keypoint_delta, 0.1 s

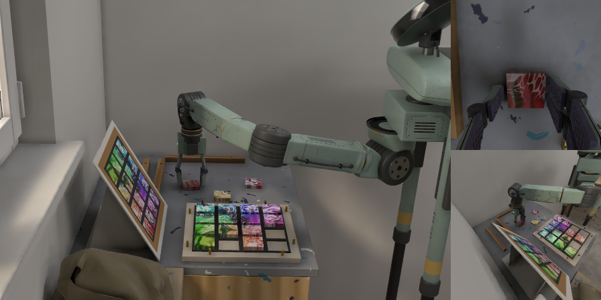R -83 819 1795, 0 100 0, 99 0 13, 58. Base. Camera 847, 1 37 93, 100 -3 0

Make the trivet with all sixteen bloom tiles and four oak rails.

R500504501500501498500500498 B500500500
